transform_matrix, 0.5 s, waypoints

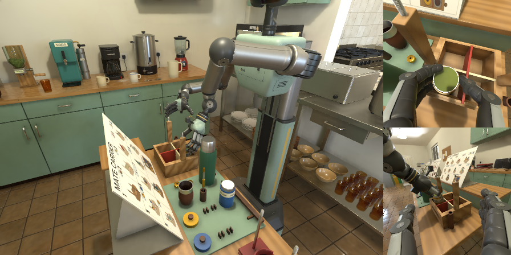R 448 -199 188, 50 87 -3, 87 -50 -1, 126, tips 0 -75 145, 23 74 147, 0 74 147, -23 74 147. L 511 34 113, 64 16 -75, 20 -98 -4, 47, tips 0 31 144, 23 -17 144, 0 -34 147, -23 -32 147. Base. Camera 851 810 682, -38 -79 -48, -90 43 0
right matrix: 0.021 0.866 0.500 0.448 0.023 -0.500 0.866 -0.199 1.000 -0.007 -0.030 0.188; gripper: 0.126; thumb: 0.000 -0.075 0.145; index: 0.023 0.074 0.147; middle: 0.000 0.074 0.147; ring: -0.023 0.074 0.147
left matrix: 0.745 0.204 0.636 0.511 0.130 -0.978 0.161 0.034 0.655 -0.037 -0.755 0.113; gripper: 0.047; thumb: 0.000 0.031 0.144; index: 0.023 -0.017 0.144; middle: 0.000 -0.034 0.147; ring: -0.023 -0.032 0.147
base: 0.000 0.000 0.000

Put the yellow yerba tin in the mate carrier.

right matrix: 0.021 0.866 0.500 0.448 0.023 -0.500 0.866 -0.199 1.000 -0.006 -0.031 0.188
left matrix: 0.737 0.204 0.644 0.509 0.127 -0.978 0.164 0.029 0.664 -0.039 -0.747 0.113; gripper: 0.031; thumb: 0.000 0.013 0.140; index: 0.023 -0.018 0.144; middle: 0.000 -0.018 0.143; ring: -0.023 -0.018 0.144
